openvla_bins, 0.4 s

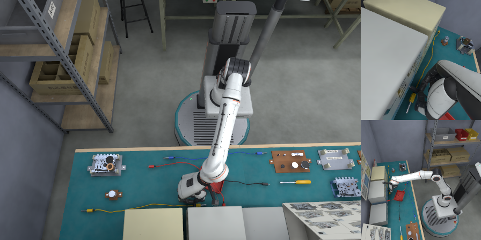R 65 391 1078, 23 65 73, -97 14 19, 0, tips 23 54 154, 26 75 157, 9 62 95, -14 58 84, -30 58 76. Base. Camera 1164, 1 -44 -90

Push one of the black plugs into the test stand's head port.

129 134 124 128 128 128 1 128 128 128 128 128 128 128 128 131 128 127 130 128 128 130 128 128 128
